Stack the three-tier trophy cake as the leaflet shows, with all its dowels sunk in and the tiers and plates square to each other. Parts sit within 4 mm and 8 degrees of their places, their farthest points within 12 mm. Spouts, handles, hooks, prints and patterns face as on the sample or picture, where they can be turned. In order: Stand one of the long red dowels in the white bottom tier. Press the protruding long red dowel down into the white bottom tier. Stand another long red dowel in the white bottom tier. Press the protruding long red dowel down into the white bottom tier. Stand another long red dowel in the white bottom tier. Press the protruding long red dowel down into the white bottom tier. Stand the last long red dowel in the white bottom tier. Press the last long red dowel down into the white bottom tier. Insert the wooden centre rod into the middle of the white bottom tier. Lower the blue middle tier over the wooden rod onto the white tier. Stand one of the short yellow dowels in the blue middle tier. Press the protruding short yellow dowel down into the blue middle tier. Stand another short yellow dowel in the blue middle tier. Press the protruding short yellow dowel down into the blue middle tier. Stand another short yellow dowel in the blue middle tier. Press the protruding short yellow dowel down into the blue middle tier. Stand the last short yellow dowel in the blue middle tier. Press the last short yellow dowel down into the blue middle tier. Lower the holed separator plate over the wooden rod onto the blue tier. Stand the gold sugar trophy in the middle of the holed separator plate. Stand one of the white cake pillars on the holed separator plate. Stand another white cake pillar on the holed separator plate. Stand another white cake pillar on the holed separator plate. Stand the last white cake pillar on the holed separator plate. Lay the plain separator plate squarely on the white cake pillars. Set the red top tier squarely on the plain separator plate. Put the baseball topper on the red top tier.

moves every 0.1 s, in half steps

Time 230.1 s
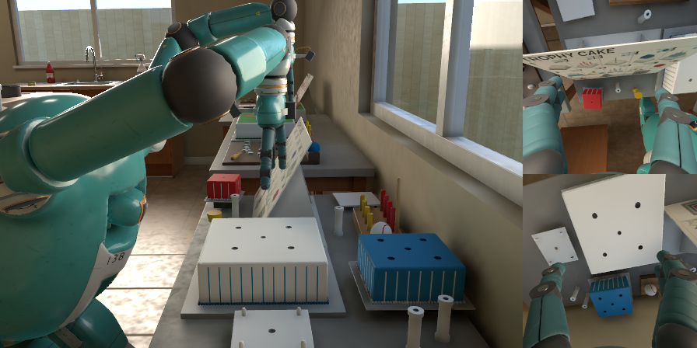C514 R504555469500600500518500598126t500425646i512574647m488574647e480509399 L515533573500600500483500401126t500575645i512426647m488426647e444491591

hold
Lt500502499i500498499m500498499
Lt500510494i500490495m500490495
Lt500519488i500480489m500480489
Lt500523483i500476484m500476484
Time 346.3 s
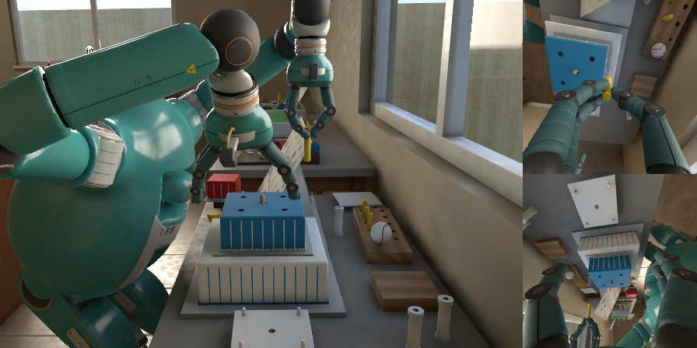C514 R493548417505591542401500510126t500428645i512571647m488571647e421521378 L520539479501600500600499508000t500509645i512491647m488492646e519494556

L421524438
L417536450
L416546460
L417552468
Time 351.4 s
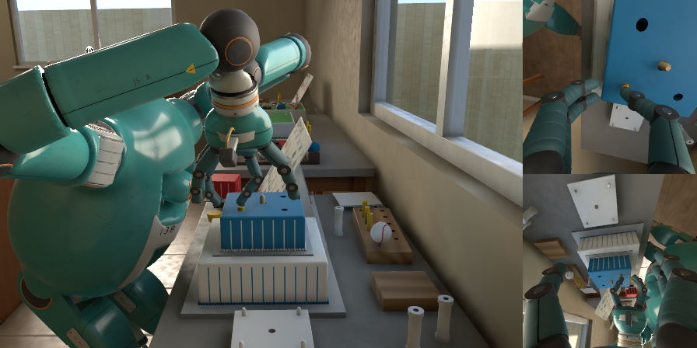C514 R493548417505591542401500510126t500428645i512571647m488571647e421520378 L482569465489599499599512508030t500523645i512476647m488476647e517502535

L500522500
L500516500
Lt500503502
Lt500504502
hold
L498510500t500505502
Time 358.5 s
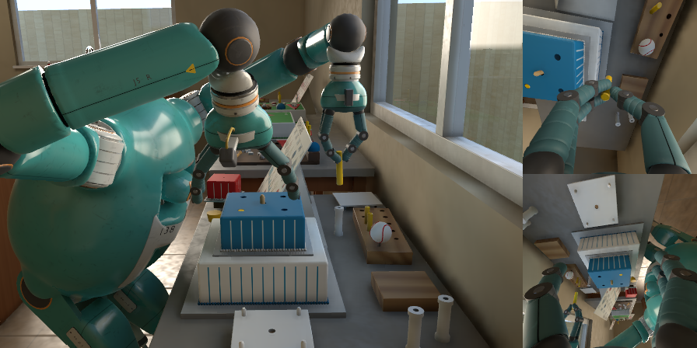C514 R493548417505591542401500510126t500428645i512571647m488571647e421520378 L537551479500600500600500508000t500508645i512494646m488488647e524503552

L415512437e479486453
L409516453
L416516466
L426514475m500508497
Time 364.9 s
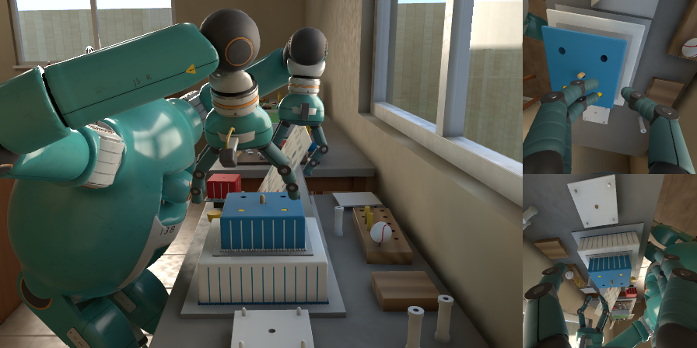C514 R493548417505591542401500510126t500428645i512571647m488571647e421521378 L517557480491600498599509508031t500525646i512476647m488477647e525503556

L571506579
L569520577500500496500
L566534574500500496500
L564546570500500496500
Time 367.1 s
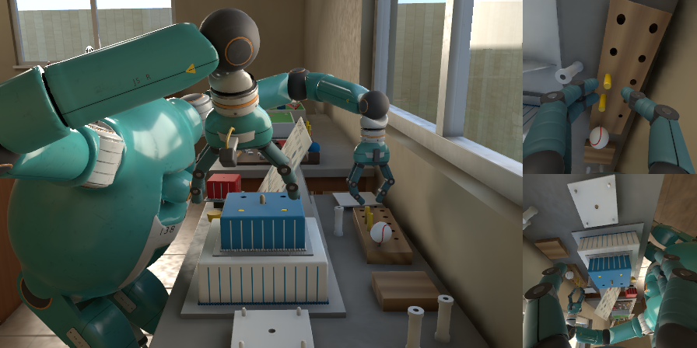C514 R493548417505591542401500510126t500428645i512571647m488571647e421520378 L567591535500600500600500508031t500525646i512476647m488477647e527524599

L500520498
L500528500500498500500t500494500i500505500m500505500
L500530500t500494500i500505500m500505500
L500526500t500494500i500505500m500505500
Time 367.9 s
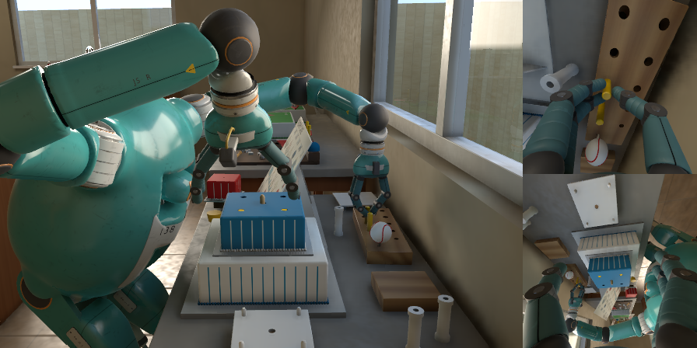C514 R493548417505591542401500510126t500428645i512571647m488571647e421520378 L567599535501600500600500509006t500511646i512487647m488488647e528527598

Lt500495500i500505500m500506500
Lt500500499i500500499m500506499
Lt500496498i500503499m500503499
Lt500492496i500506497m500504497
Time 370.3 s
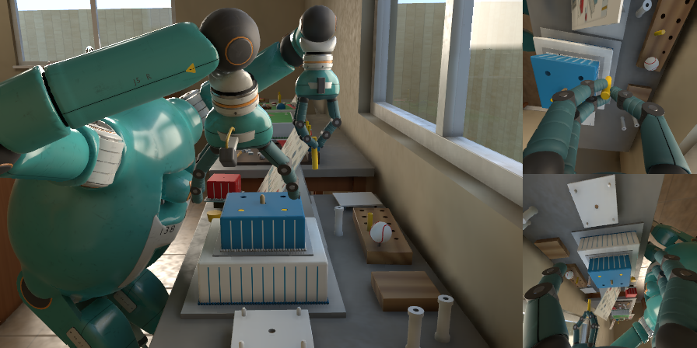C514 R493548417505591542401500510126t500428645i512571647m488571647e421520378 L525546492501600500600499508000t500507645i512489647m488493646e523498567

L399518470
L398524478
L399528486t500492497i500509497m500503499
L408528491
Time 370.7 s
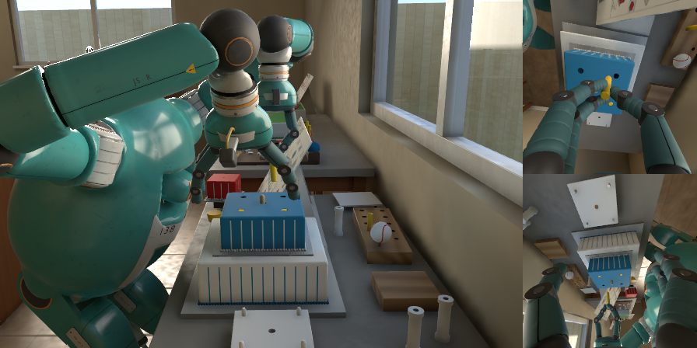C514 R493549417505591542401500510126t500428645i512571647m488571647e421520378 L502552487501600500600499508000t500507645i512489647m488493646e521495560

L424524495
L448516496500500500500i500509496
L468510498
L484506500
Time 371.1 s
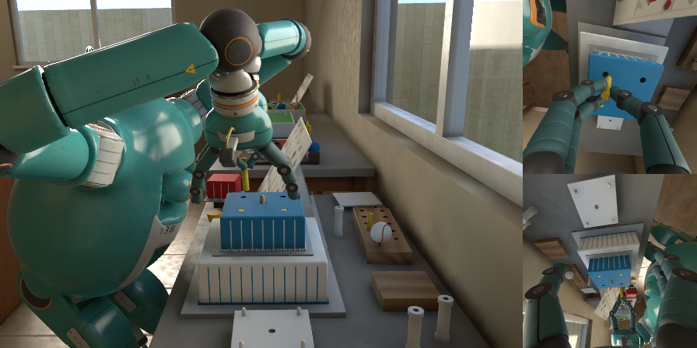C514 R493548417505591542401500510126t500428645i512571647m488571647e421520378 L490556486501600500600499508000t500507645i512489647m488493646e519494556

Lt500493497i500506498
Lt500495497i500505498
hold
hold
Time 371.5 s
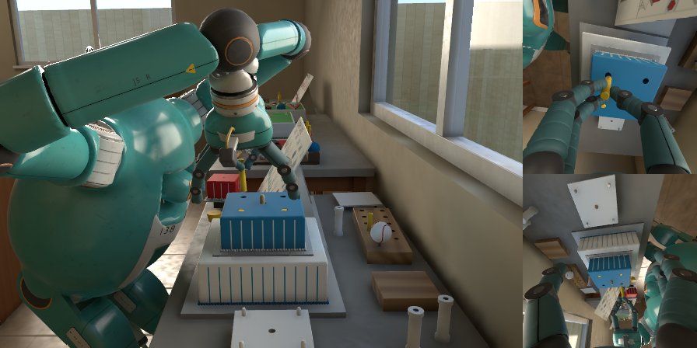C514 R493548417505591542401500510126t500428645i512571647m488571647e421520378 L489556486501600500600499508000t500507645i512488647m488493646e519494556

L502504498502500504500
L504508498503500506500
L504510500503500508500
L504510500501500506500
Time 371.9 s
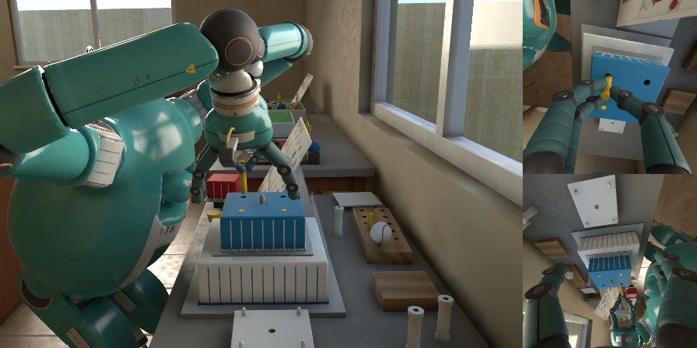C514 R493548417505591542401500510126t500428645i512571647m488571647e421520378 L490557486497600501600503508000t500507645i512488647m488493646e520496555

L502508500
L500508500
L500510500502500500500t500494498i500506498
L500512500
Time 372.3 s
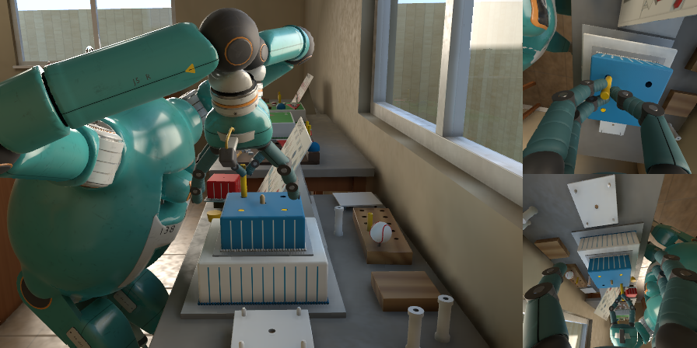C514 R493548417505591542401500510126t500428645i512571647m488571647e421520378 L490559486496600502600504508000t500507645i512488647m488493646e521497555

L500514500i500507498
L500520500t500493497i500508497m500504498
L500526500t500493497m500504498
L500528500m500504499e502504500
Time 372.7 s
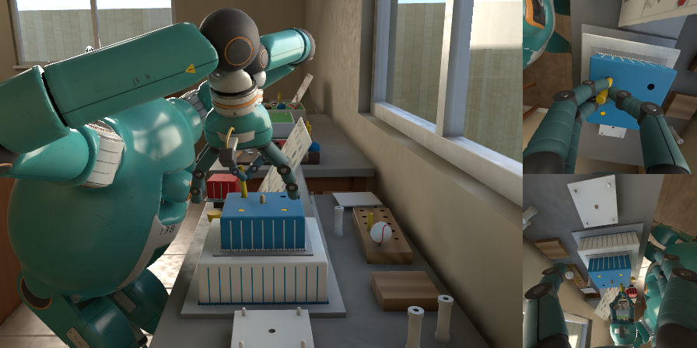C514 R493548417505591542401500510126t500428645i512571647m488571647e421520378 L490562486495600502600504508000t500505644i512491645m488495645e522498555

L502530500
L502520500
L500512500
hold
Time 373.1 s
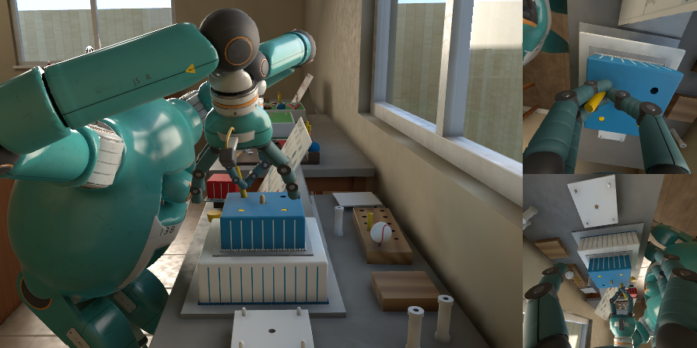C514 R493548417505591542401501510126t500428645i512571647m488571647e421521378 L490566486495600502600504508000t500503643i512494644m488495646e522499554

hold
hold
L502496500
L500488500
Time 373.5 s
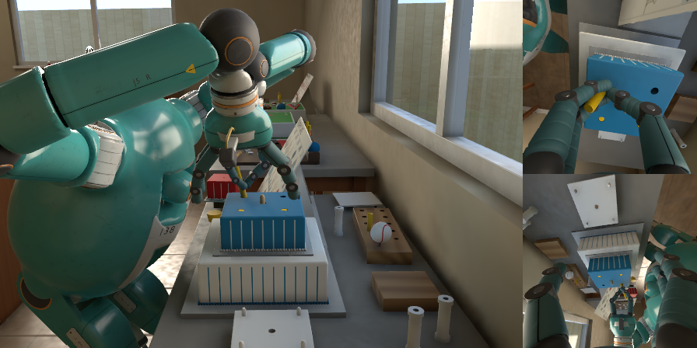C514 R493548417505591542401500510126t500428645i512571647m488571647e421521378 L490566486496600502600504508000t500503643i512494644m488495646e522499554

L500484498t500496498m500504498
L500486498
L500492500
hold
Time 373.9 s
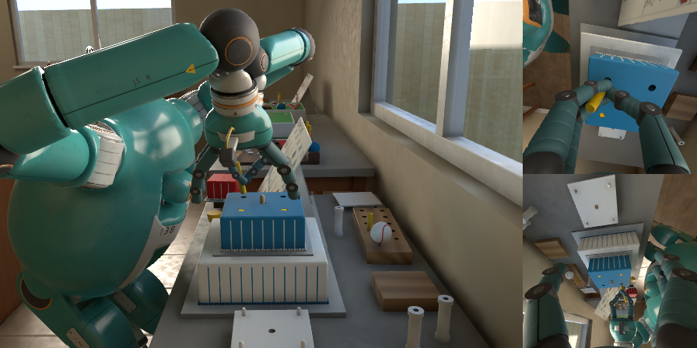C514 R493548417505591542401500510126t500428645i512571647m488571647e421521378 L490563486496600502600504508000t500502643i512494644m488495646e522498555

hold
hold
L502500500497500506500
L504502500497500512500
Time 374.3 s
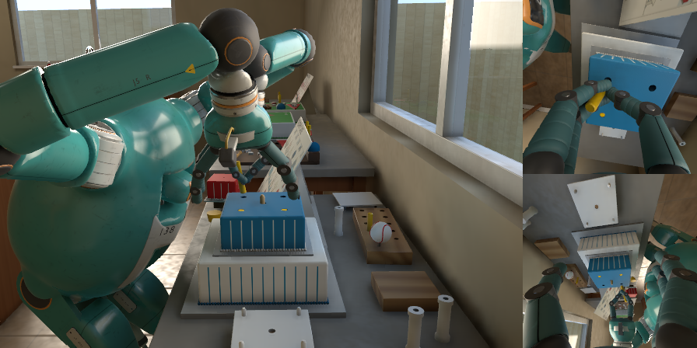C514 R493548417505591542401501510126t500428645i512571647m488571647e421521378 L490563486493600501599507508000t500502643i512494644m488495646e522498555

L508506503498500520500
L510508503497500524500
L508508503496500520500
L506504503497500512500
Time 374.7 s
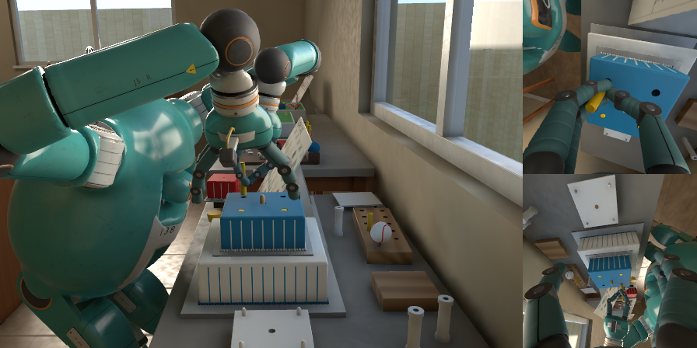C514 R493548417505591542401500510126t500428645i512571647m488571647e421521378 L492565487478598499597522508000t500502643i512494644m488495646e526505560

L502504500499500506500
L500508500
L500512500
L500514500
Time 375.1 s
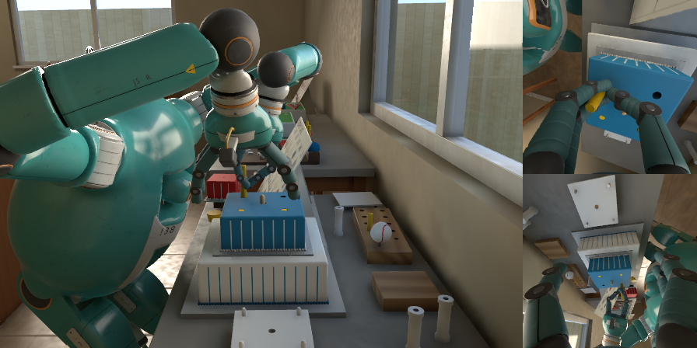C514 R493548417505591542401500510126t500428645i512571647m488571647e421521378 L492566487477597499597523508000t500502643i512494644m488495646e527506560

L500510500
hold
L500504500
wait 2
L500502500498500500500
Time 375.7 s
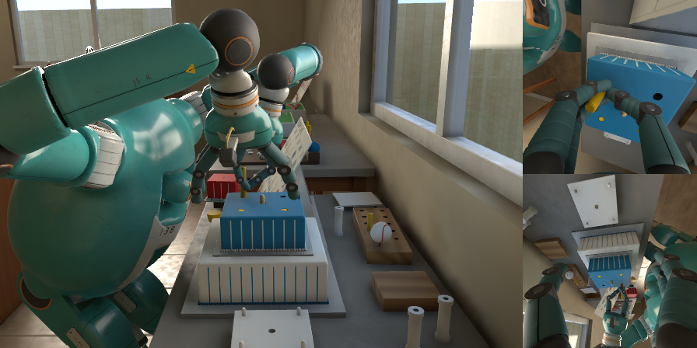C514 R493548417505591542401500510126t500428645i512571647m488571647e421521378 L492567487477597499597524508000t500502643i512494644m488495645e527507560

L500504500
L500508500
L500514500
L500516500
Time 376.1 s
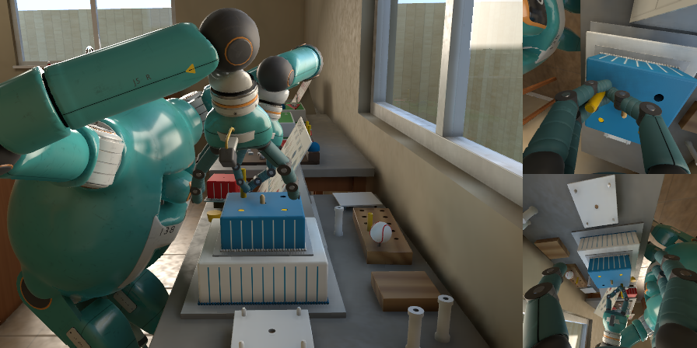C514 R493548417505591542401500510126t500428645i512571647m488571647e421521378 L492568487476597498597524507000t500502643i512495644m488495645e527508560

L500514500i500502500
hold
L500508500
hold
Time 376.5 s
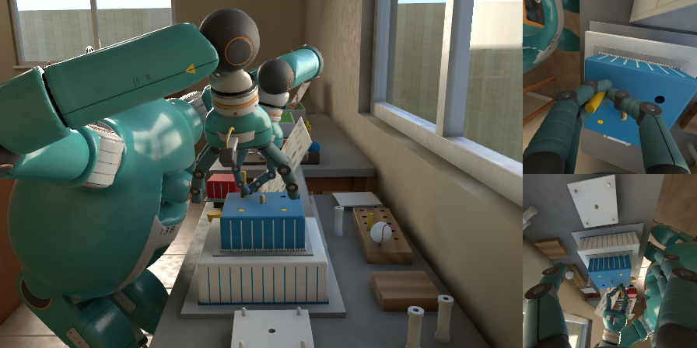C514 R493548417505591542401500510126t500428645i512571647m488571647e421521378 L492569487476597498597524507000t500502643i512495645m488495645e528508560

hold
L500508500t500497499m500503499
L500512500t500499500i500501500m500501500
L500516500t500501500i500499500m500499500
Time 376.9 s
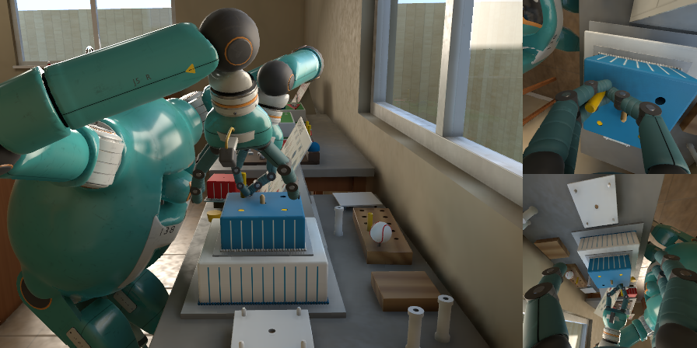C514 R493548417505591542401500510126t500428645i512571647m488571647e421521378 L492570487476597498597524507000t500503644i512494645m488494646e528509560

L500514500t500502500i500498500m500498500
L500496500t500504500i500496500m500496500
L500478500500500500500t500505500i500495500m500495500
L498456500t500516501i500484501m500485500
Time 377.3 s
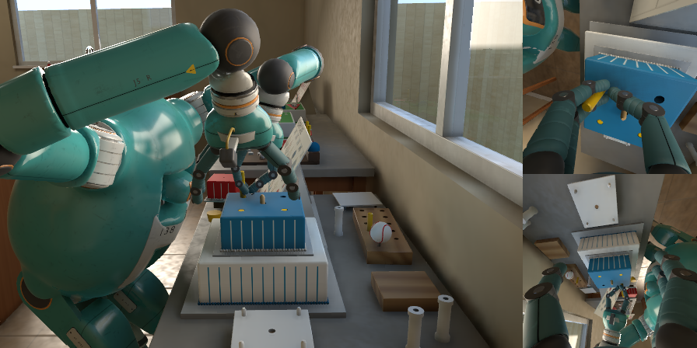C514 R493549417505591542401500510126t500428645i512571647m488571647e421521378 L492568487476597498597524507000t500507643i512491644m488491646e528508560

L498440500t500517502i500479502m500481501
L498436500t500515502i500478502m500480501
L496442500i500483501m500486500
L476458497501500492500i500488500m500492499
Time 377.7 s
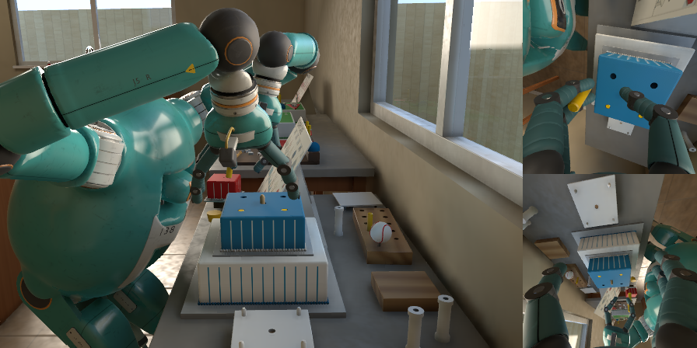C514 R493548417505591542401500510126t500428645i512571647m488571647e421521378 L491555487477597497597523508037t500523645i512469646m488469647e525503561

L458476495502500482500i500493501m500497499
L456490495502500482500i500497501m500501500
L468496496501500488500i500501501m500503500
L484500498i500505501m500504501
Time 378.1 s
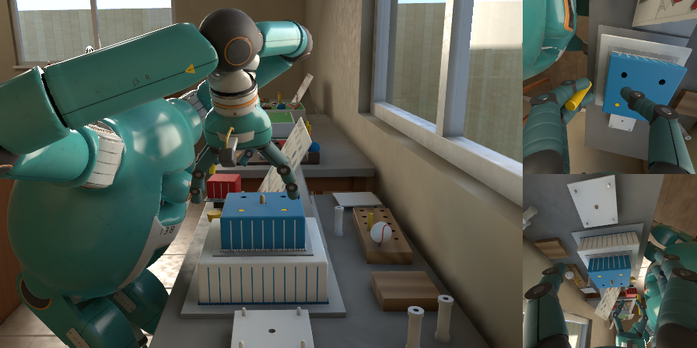C514 R493548417505591542401500510126t500428645i512571647m488571647e421521378 L483553486488599499599512508039t500524646i512465647m488470646e520495556

L496500500i500507500m500505500
Li500507500m500505501
Li500507499m500504500
Li500507499
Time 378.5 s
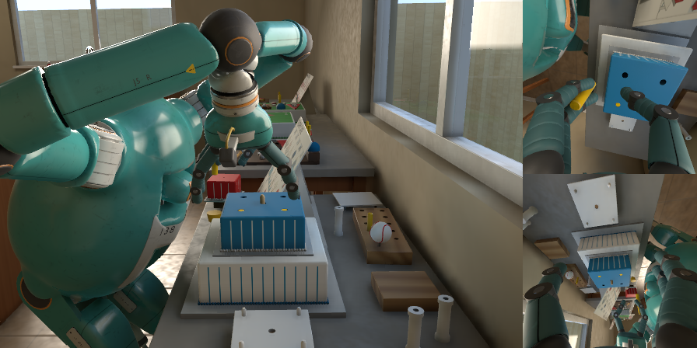C514 R493548417505591542401500510126t500428645i512571647m488571647e421521378 L483553486488599499599512508033t500524646i512471647m488476646e520495556

L500500500m500502500
Li500505500
hold
Lm500499501
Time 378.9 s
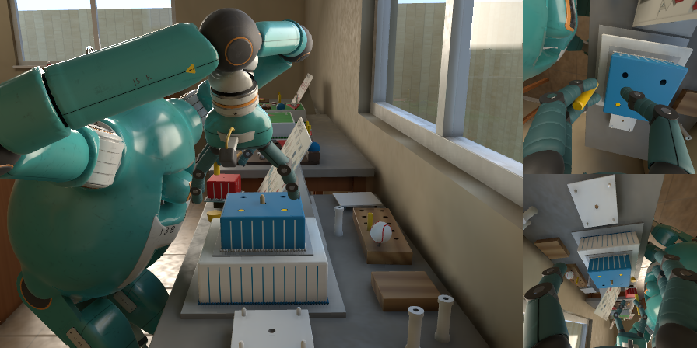C514 R493548417505591542401500510126t500428645i512571647m488571647e421521378 L483553486488599499599512508030t500524646i512475647m488479646e520495556

Lm500498501
L508504501500500498500m500497501
L520510502504500498500i500502499
L534518504506500499500m500496501e506508501
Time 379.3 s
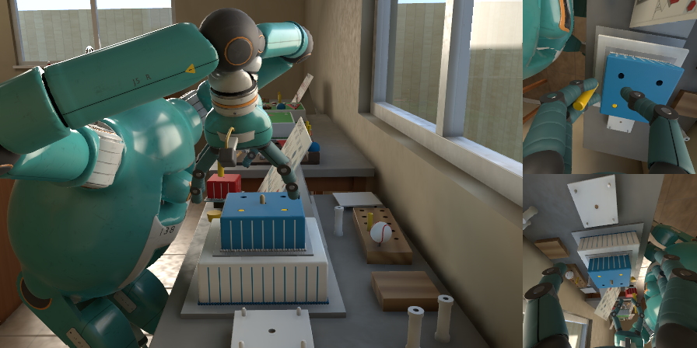C514 R493548417505591542401501510126t500428645i512571647m488571647e421521378 L485554486489599501599511508030t500524646i512475647m488479647e521496556

L544522503508500499500e508510501
L544526503508500499500m500496500
L540528503508500499500m500495500
L530528504506500499500
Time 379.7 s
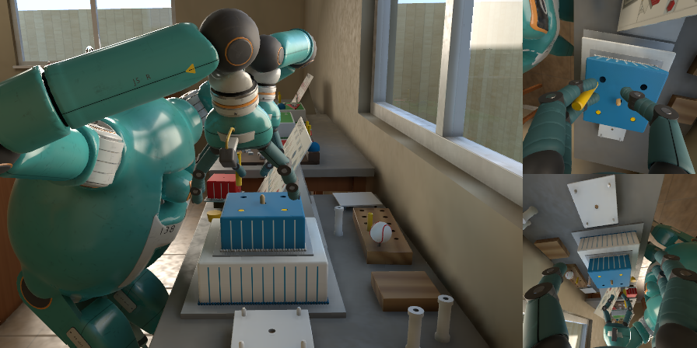C514 R493549417505591542401500510126t500428645i512571647m488571647e421520378 L495560487489599507599510509031t500524646i512474647m488478646e523499556

L516526502
L504520500i500503499
hold
Lm500496501
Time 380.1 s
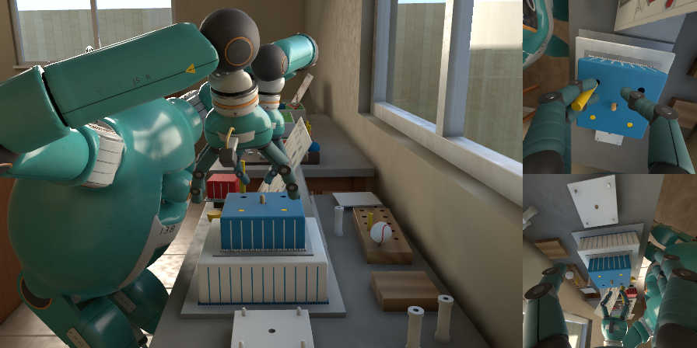C514 R493548417505591542401500510126t500428645i512571647m488571647e421520378 L496564487490599507599510509031t500524646i512474647m488477646e524501555

hold
hold
Lm500496501
hold
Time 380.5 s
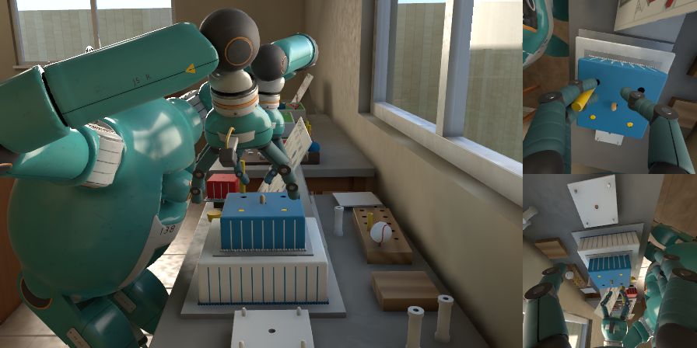C514 R493548417505591542401500510126t500428645i512571647m488571647e421520378 L496563487490599507599510509032t500524646i512474646m488476647e524501555

Li500503499
hold
Li500503500
hold
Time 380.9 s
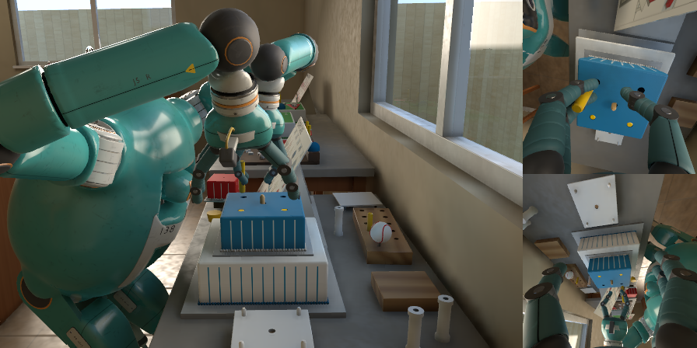C514 R493548417505591542401500510126t500428645i512571647m488571647e421520378 L496563487490599507599510509032t500524646i512476646m488473647e524501555

Lm500500499
Li500501500m500501499
L502502500496500500500
L502504500490500499500i500500501m500501500
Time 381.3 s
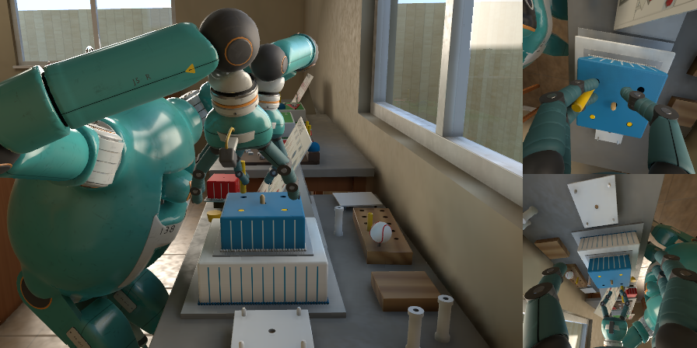C514 R493548417505591542401500510126t500428645i512571647m488571647e421520378 L496564487490599505599510509031t500524646i512476646m488475647e524501556

L502504502486500496500
L502504502484500496500i500499500m500501500
L502504500488500499500i500499500
L500506500
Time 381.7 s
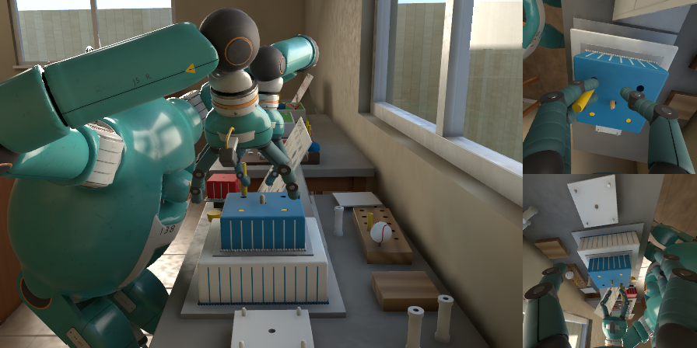C514 R493548417505591542401500510126t500428645i512571647m488571647e421520378 L496565487492600496599509508031t500524646i512476646m488475647e525502561

L500510500i500498500m500502499
L500512500
L500512500
L500516500i500497501
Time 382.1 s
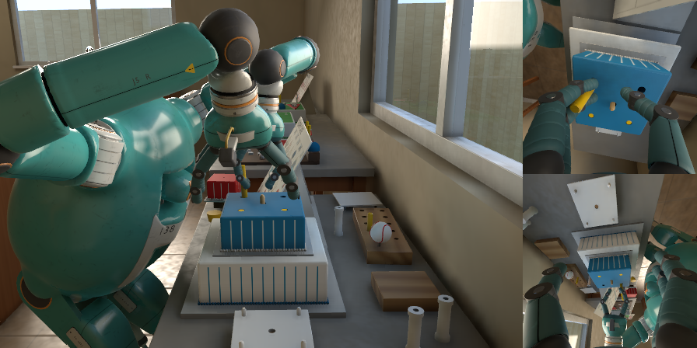C514 R493548417505591542401501510126t500428645i512571647m488571647e421520378 L496566487491600495599509508031t500524646i512476646m488475646e525503561

L500520502i500497501m500503500
L500518502
L502512500i500497501m500503500
Li500497501
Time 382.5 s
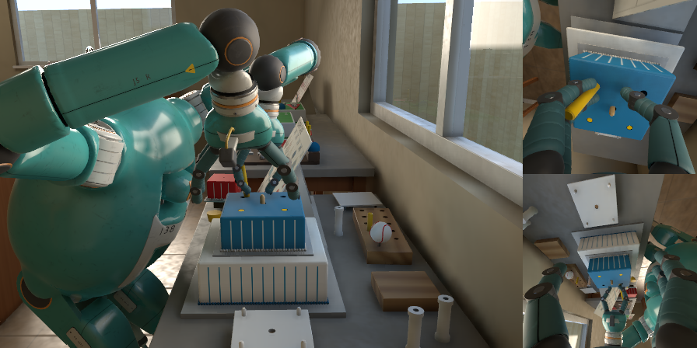C514 R493548417505591542401500510126t500428645i512571647m488571647e421520378 L496569487491600495599509507031t500524646i512473647m488478646e526504561

Li500499501
L500504500
Li500501501
Li500501500m500499501
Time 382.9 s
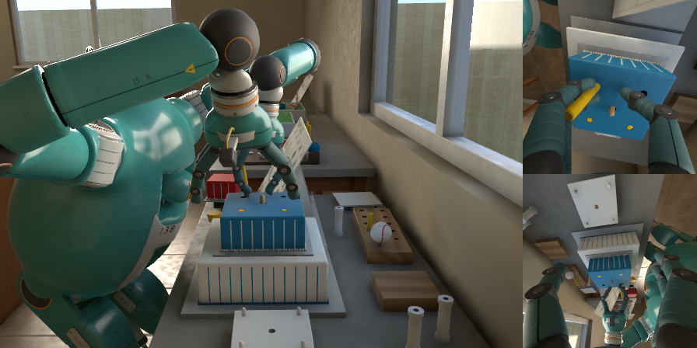C514 R493548417505591542401500510126t500428645i512571647m488571647e421520378 L496569487491600495599509507031t500524646i512472647m488478646e526504561

Li500502500
Lm500498501
Li500502499
Li500503499m500497501
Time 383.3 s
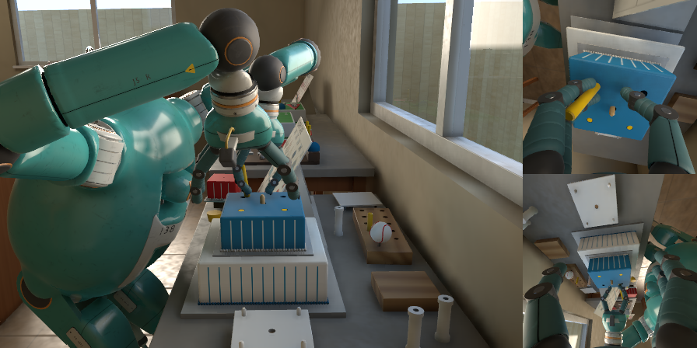C514 R493548417505591542401500510126t500428645i512571647m488571647e421520378 L496569487491600495599509507031t500524646i512472647m488478646e526504561

Li500497499m500501501
Li500495498
Li500494498m500502501
Li500494498
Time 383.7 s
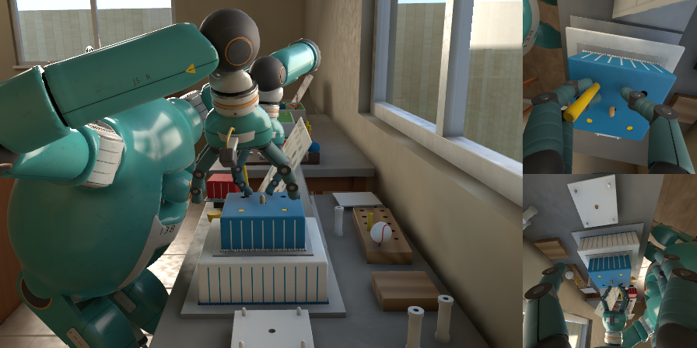C514 R493548417505591542401500510126t500428645i512571647m488571647e421520378 L496569487491600496599509507033t500524646i512467646m488480647e526504561

Li500498500m500499501
Li500503501m500497500
hold
hold
